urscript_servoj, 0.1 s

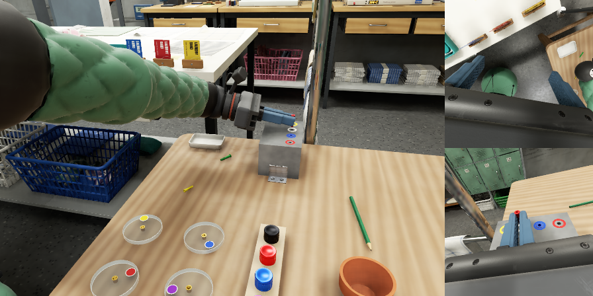R joints 81 53 -105 90 3 -80 111, 956 -541 106, 69 -69 -22, -71 -71 0, 5. L joints 98 14 -85 76 96 -98 64, 865 -96 356, 0 0 -100, 0 -100 0, 110. Torso joints 588. Camera 444 -994 407, 51 71 -49, 81 -59 -3
servoj([1.4186, 0.9224, -1.8387, 1.5631, 0.0556, -1.3885, 1.9425]) # right
rq_move(244) # right
servoj([1.7107, 0.2360, -1.4819, 1.3323, 1.6670, -1.7150, 1.1099]) # left
rq_move(0) # left
set_torso([0.588])

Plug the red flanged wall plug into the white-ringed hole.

servoj([1.4128, 0.9192, -1.8392, 1.5580, 0.0470, -1.3887, 1.9495]) # right
rq_move(255) # right
